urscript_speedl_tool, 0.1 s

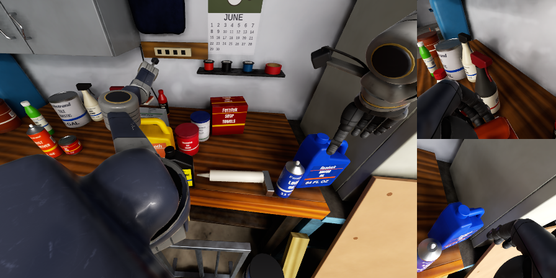R 310 237 278, 0 100 0, 78 0 62, 96, tips 15 -12 123, 21 106 124, 4 106 125, -13 107 122, -28 104 102. L -349 375 813, 2 88 47, 95 13 -27, 19, tips 14 -26 124, 21 -61 125, 4 -60 125, -13 -58 122, -28 -58 109. Camera 1566, 0 65 76, 100 0 0

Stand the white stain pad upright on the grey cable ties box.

speedl(in_tool([0.000, 0.000, 0.000, 0.00, 0.00, 0.00]), a=5) # right
rq_move(0) # right
set_thumb([0.000, 0.000, 0.000]) # right
set_index([0.000, 0.000, 0.000]) # right
set_middle([0.000, 0.000, 0.000]) # right
set_ring([0.000, 0.000, 0.000]) # right
set_little([0.000, 0.000, 0.000]) # right
speedl(in_tool([-0.070, 0.015, 0.148, 0.03, -0.01, -0.06]), a=5) # left
rq_move(244) # left
set_thumb([0.000, 0.000, 0.000]) # left
set_index([0.000, 0.000, 0.000]) # left
set_middle([0.000, 0.000, 0.000]) # left
set_ring([0.000, 0.000, 0.000]) # left
set_little([0.000, 0.000, 0.000]) # left
